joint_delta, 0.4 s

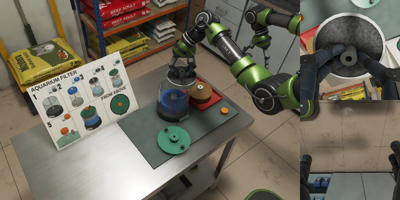R joints 9 41 36 -6 -116 -9, 606 -312 138, 0 0 -100, 100 0 0, 126, tips 0 -75 146, 12 74 147, -12 74 147. L joints -12 32 73 -37 -89 -117, 682 164 269, -1 0 -100, 55 83 0, 16, tips 0 17 145, 12 -17 147, -12 -15 146. Torso joints 845. Base. Camera 165 779 966, 51 -44 -74, -65 -76 0

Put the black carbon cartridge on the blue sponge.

R500498505500498499500 L510542427494524529485t500493498i500508497m500504498
